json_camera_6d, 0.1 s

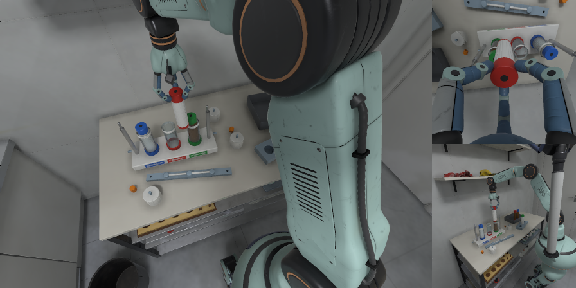R -121 -155 583, 1 57 82, -94 -27 19, 36, tips 0 -26 147, 23 13 146, -22 13 147. Base. Head -19 55. Camera 747, 0 -57 -82
{"arm": {"position": [-0.121, -0.155, 0.583], "rotation": [-0.330, 0.780, -0.532, -0.944, -0.268, 0.194], "gripper": 0.036, "thumb": [0.000, -0.026, 0.147], "index": [0.023, 0.013, 0.146], "middle": [-0.022, 0.013, 0.147]}, "base": [0.000, 0.000, 0.000], "head": [-0.333, 0.961]}

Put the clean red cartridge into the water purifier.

{"arm": {"position": [-0.168, -0.161, 0.604], "rotation": [-0.263, 0.796, -0.545, -0.965, -0.214, 0.153], "gripper": 0.021, "thumb": [0.000, -0.016, 0.143], "index": [0.011, 0.007, 0.142], "middle": [-0.010, 0.005, 0.141]}, "base": [0.000, 0.000, 0.000], "head": [-0.333, 0.960]}
